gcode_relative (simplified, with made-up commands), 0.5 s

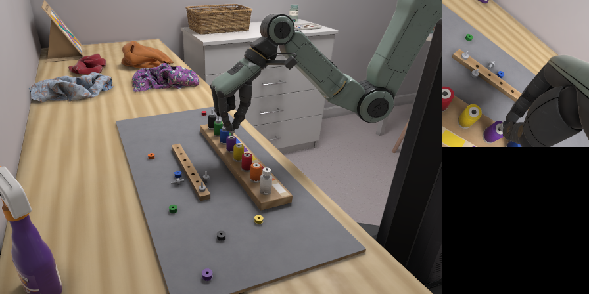R 582 -59 110, 2 0 -100, 100 6 2, 0, tips 19 45 148, 22 63 150, 8 54 75, -14 51 68. Camera 867 746 512, -26 -83 -48, -95 30 0

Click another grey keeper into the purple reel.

G91 G1 X2.9 Y0.3 Z-4.7 A0.0 B0.0 C0.0 S0.3
